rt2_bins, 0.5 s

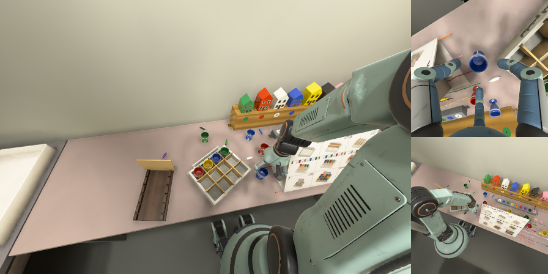R 250 -121 105, 0 0 -100, 81 58 0, 76, tips 0 -46 146, 40 23 146, -40 23 147. Base. Camera 47 196 685, 59 -11 -80, -18 -98 0

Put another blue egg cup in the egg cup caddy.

0 127 127 124 128 128 130 118 128 128 128 128 128 128 128 128 128 128 128 128
